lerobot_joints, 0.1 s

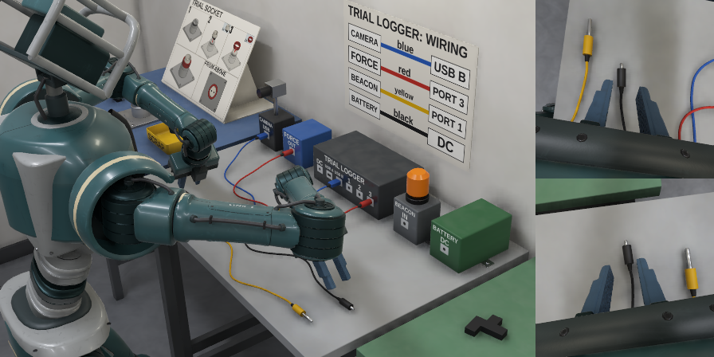R joints 84 44 -103 110 -117 105 150, 429 -285 51, 8 -55 -83, -99 -13 0, 31. L joints 83 41 -103 119 -112 110 163, 377 246 56, 6 55 -84, 99 -10 0, 31. Torso joints 406. Base. Camera -324 -1304 1006, 45 75 -49, 84 -54 -6
{"right_j1.pos": 83.8, "right_j2.pos": 44.0, "right_j3.pos": -102.6, "right_j4.pos": 109.8, "right_j5.pos": -117.3, "right_j6.pos": 105.2, "right_j7.pos": 149.8, "right_grip.pos": 28, "left_j1.pos": 83.3, "left_j2.pos": 40.8, "left_j3.pos": -102.6, "left_j4.pos": 118.8, "left_j5.pos": -112.1, "left_j6.pos": 109.8, "left_j7.pos": 163.5, "left_grip.pos": 28, "t1.pos": 405.8, "forward.pos": 0.0, "left.pos": 0.0, "turn_left.pos": 0.0}

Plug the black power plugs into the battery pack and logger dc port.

{"right_j1.pos": 82.2, "right_j2.pos": 44.9, "right_j3.pos": -103.2, "right_j4.pos": 108.3, "right_j5.pos": -117.9, "right_j6.pos": 103.6, "right_j7.pos": 150.4, "right_grip.pos": 28, "left_j1.pos": 82.5, "left_j2.pos": 40.8, "left_j3.pos": -104.9, "left_j4.pos": 115.8, "left_j5.pos": -111.5, "left_j6.pos": 107.5, "left_j7.pos": 167.1, "left_grip.pos": 28, "t1.pos": 406.1, "forward.pos": 0.1, "left.pos": 0.0, "turn_left.pos": 0.0}
